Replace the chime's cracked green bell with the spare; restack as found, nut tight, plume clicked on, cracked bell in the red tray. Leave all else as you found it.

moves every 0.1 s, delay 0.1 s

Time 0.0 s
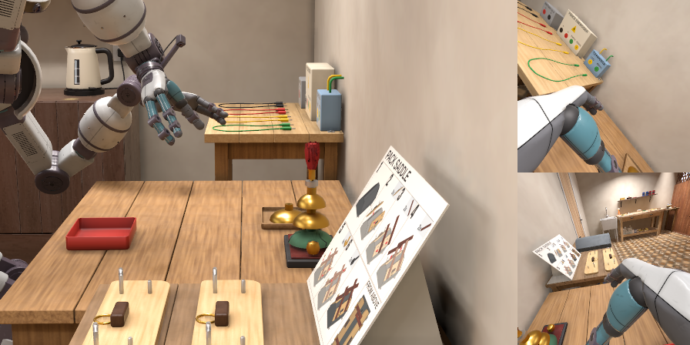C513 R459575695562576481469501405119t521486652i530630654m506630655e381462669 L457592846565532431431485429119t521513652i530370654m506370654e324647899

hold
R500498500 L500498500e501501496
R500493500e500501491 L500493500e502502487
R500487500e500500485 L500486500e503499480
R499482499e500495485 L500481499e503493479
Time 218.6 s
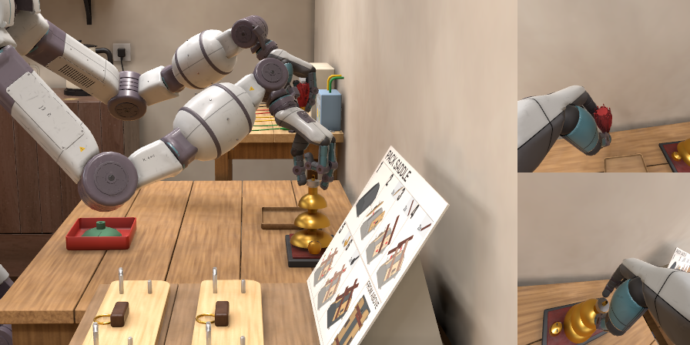C513 R531605691500600500577500437021t520529653i522588655m509554592e420598654 L526575776509591461402500478000t522456652i524426654m509444578e401575835

Rt501500500
R500500500500499500500t501500500
R500500500500484500500t501504500i500496500e496500481
R500500500500466500500
R500500498500455500500i500495500
R500500498501452500500t500503500i501495500
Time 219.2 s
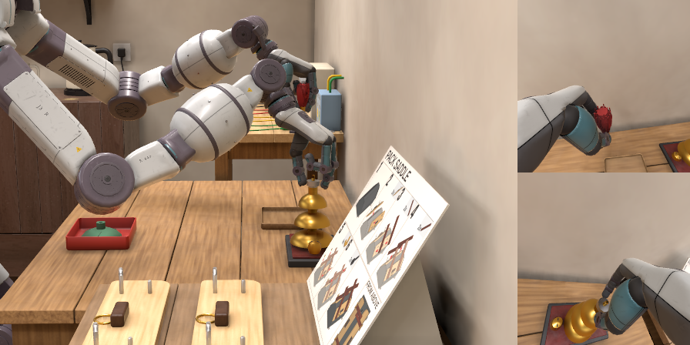C513 R532605692500600499593500464017t521532653i523584655m509554592e418598642 L526575776509591460402500478000t522456652i524426654m509444578e401575835

R500500499501452500500t500503500i501495500
R501500500501453500500i501495500
R501499499502467500500t500501500i500498500
Rt500508498i501490497m500500498
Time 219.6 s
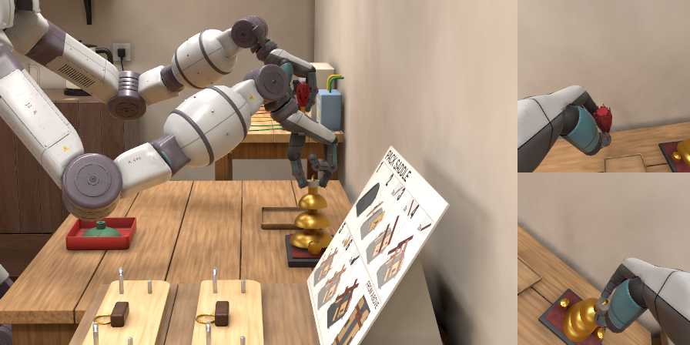C513 R532605692500600498597500523013t522534653i523581655m509554592e417595630 L526575776509591461402500478000t522456652i524426654m509444578e401575835

R499499500502497500500t501516496i502484495m500499496
Rt501520494i503480493
Rt502518495m500500496
R500499500500501500500t502519495i503480494m500500496
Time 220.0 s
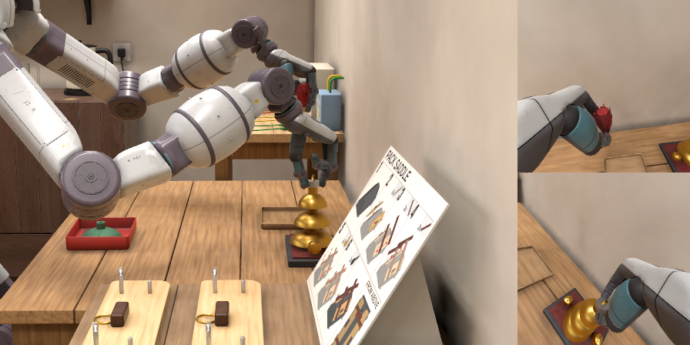C513 R532605691500600500594500535009t521536652i523579654m509553589e417594627 L526576776509591461402500478000t522456652i524426654m509444578e401575835

R500499500500516500500m500500496
R499499500500534500500t503519495m500500496
R499499500500545500500e501512532
R499499500499548500500t507519495m500500496
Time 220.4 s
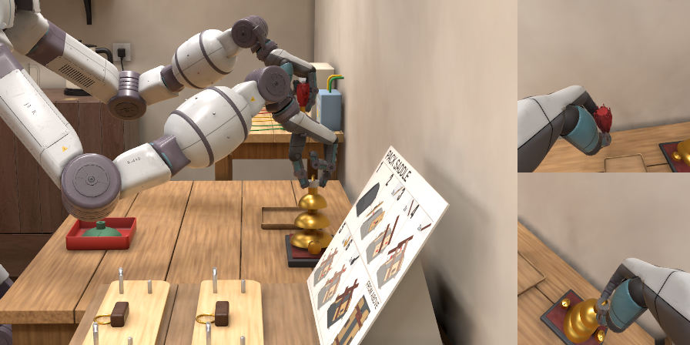C513 R532605691500600501599500513010t518536652i523579655m509553584e416596632 L526575776509591461402500478000t522456652i524426654m509444578e401575835

R499499502499548500500
R500499503498547500500t511519495m500501497
R500499503498533500500
R500498504498515500500t511518496m500502498
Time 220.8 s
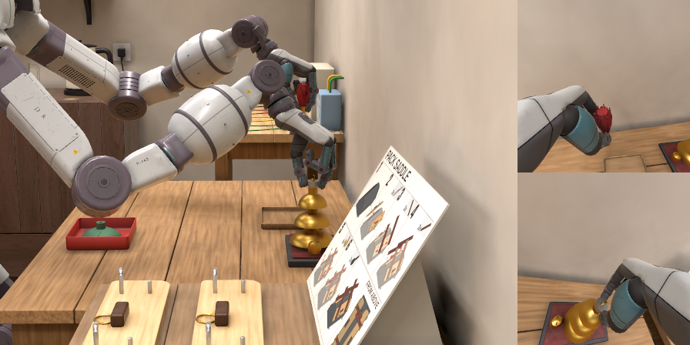C513 R531605690500600502585501447007t512537652i524576654m509554580e419599649 L526575775509592461402500478000t522456652i524426654m509444578e401575835

R501498504
hold
Rt509514497i503485495
Rt504506499i501494498
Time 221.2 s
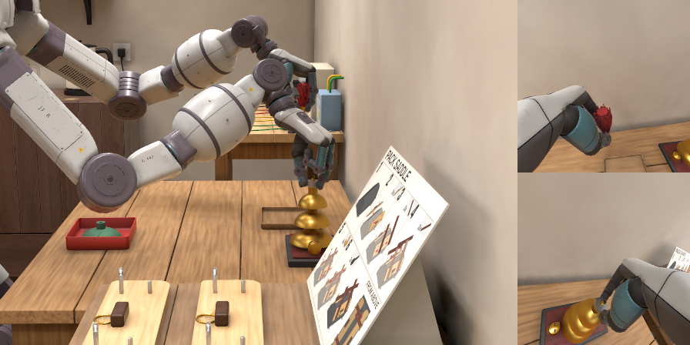C513 R531605690500600500577500436007t512538652i524576654m509556579e420598653 L526575775509592461402500478000t522456652i524426654m509444578e401575835

Rt501500500i500501500
Rt501499500
Rt501499500
Rt501499500i500499500
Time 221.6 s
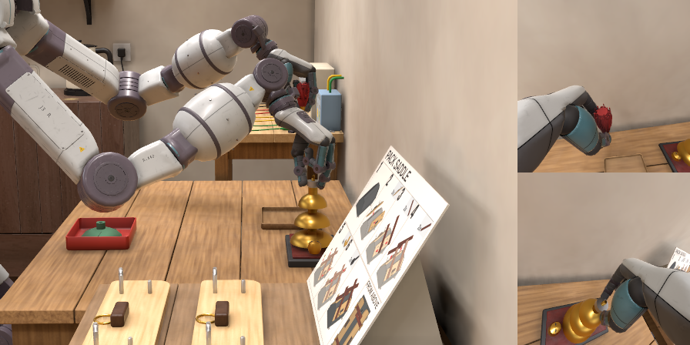C513 R531605691500600500577500436010t511537652i523579655m509556579e420598653 L526575776509591461402500478000t522456652i524426654m509444578e401575835

Rt501498500i500500499
Rt503494500i499504499m500499503
Rt507491501i499507499m500499508
Rt508494501i499508500m500498509
